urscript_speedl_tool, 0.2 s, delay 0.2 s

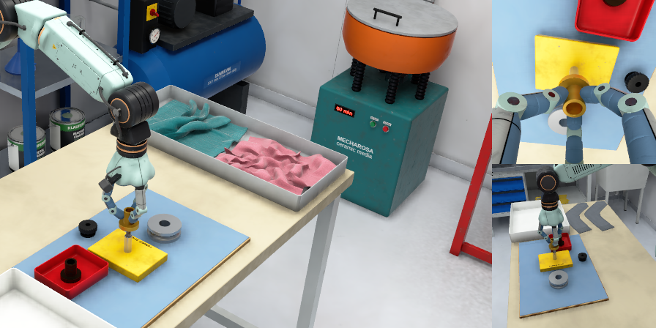R -136 949 1348, 0 100 0, -57 0 82, 16, tips 0 -15 145, 14 8 145, -15 9 145. Camera 1078, 6 51 86, 99 -11 0

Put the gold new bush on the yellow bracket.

speedl(in_tool([0.000, 0.000, 0.067, 0.00, 0.00, 0.00]), a=5)
rq_move(211)
set_thumb([0.000, 0.000, 0.000])
set_index([0.000, 0.000, 0.000])
set_middle([0.000, 0.000, 0.000])
